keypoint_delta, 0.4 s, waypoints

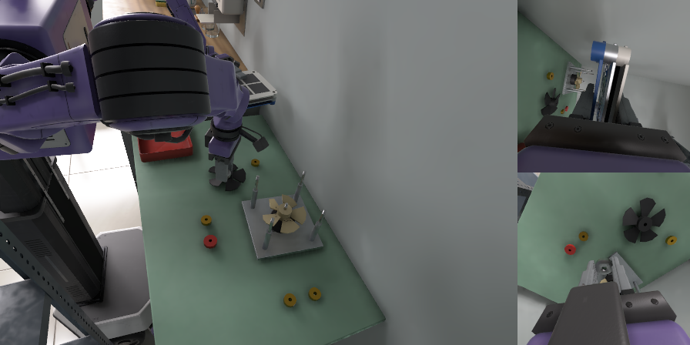R -21 532 511, 1 100 0, 26 0 97, 30. L 1 493 898, 66 1 -75, 1 -100 0, 36. Base. Camera 696, 9 71 69, 99 -13 0

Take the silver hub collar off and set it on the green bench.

R434587515502501510496501491 L500500500500534500500463500 B500500500
